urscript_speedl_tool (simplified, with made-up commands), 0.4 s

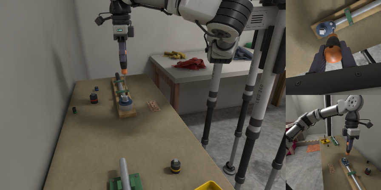R -83 171 695, -2 100 0, 0 0 100, 29. Camera 392, -2 44 90, 100 4 0

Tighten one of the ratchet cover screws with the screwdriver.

speedl(in_tool([0.001, 0.000, 0.000, 0.04, -0.01, -2.09]), a=5)
rq_move(209)
